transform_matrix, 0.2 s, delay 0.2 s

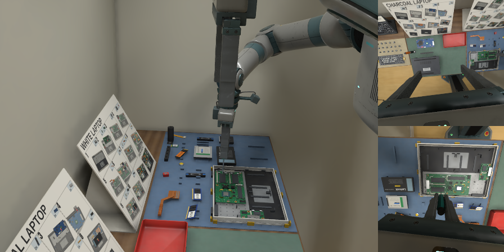R 420 -333 120, 0 0 -100, 17 99 0, 19. L 486 193 513, 0 0 -100, 0 -100 0, 128. Base. Camera 550 908 736, -1 -92 -39, -100 -1 3
right matrix: -0.986 0.167 0.001 0.420 0.167 0.986 -0.003 -0.333 -0.001 -0.002 -1.000 0.120; gripper: 0.019
left matrix: 1.000 0.002 -0.002 0.486 0.002 -1.000 0.000 0.193 -0.002 0.000 -1.000 0.513; gripper: 0.128
base: 0.000 0.000 0.000

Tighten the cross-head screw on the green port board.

right matrix: -0.753 -0.658 0.001 0.411 -0.658 0.753 0.000 -0.292 -0.001 0.000 -1.000 0.124; gripper: 0.000
left matrix: 1.000 0.002 -0.002 0.486 0.002 -1.000 -0.001 0.193 -0.002 0.001 -1.000 0.513
